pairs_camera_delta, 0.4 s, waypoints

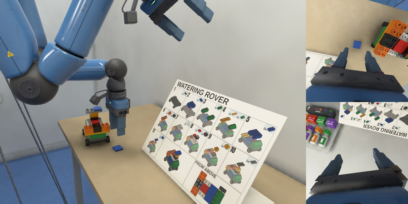R 94 -185 536, 78 51 37, -51 16 85, 94. L -133 100 828, -3 95 32, -55 -29 78, 52. Base. Camera 449, 3 -95 -32

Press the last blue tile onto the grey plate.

R: position x=+0 y=+0 z=+0 | L: position x=-1 y=+26 z=+9 rotation rx=-0.2 ry=+0.2 rz=-0.2 | base forward=+0 left=+0 turn_left=+0.0
